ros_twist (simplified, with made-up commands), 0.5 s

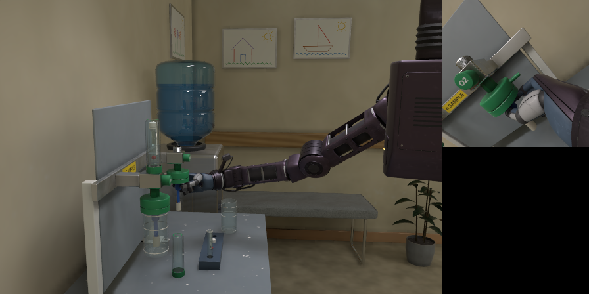R 676 -77 222, 11 99 -9, 99 -11 1, 6, tips 14 26 104, 14 51 106, 6 38 52, -8 36 47, -18 35 43. Base. Camera 101 848 519, 42 -89 -16, -90 -43 0

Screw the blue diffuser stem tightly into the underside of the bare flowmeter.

twist: {linear: {x: -0.001, y: -0.001, z: 0.003}, angular: {x: 0.07, y: -0.01, z: -0.52}}
gripper: {position: 0.010}
thumb: {thumb_x: -0.003, thumb_y: -0.032, thumb_z: 0.009}
index: {index_x: -0.002, index_y: 0.030, index_z: 0.007}
middle: {middle_x: 0.000, middle_y: 0.000, middle_z: 0.000}
ring: {ring_x: 0.000, ring_y: 0.000, ring_z: 0.000}
little: {little_x: 0.000, little_y: 0.000, little_z: 0.000}
cmd_vel: {linear: {x: 0.000, y: 0.000}, angular: {z: 0.000}}
